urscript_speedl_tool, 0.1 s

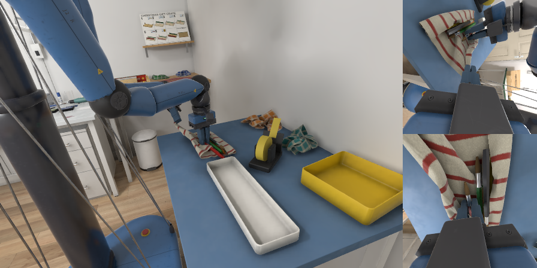R -25 372 728, -1 100 2, 87 0 50, 12. L -139 314 851, 32 47 -82, -32 -76 -56, 2. Base. Camera 397, -4 42 91, 100 10 0

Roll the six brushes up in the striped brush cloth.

speedl(in_tool([0.031, 0.001, -0.007, 0.00, 0.05, -0.04]), a=5) # right
rq_move(255) # right
speedl(in_tool([0.000, 0.000, 0.000, 0.00, 0.00, 0.00]), a=5) # left
rq_move(254) # left
set_base([0.000, 0.000, 0.00])
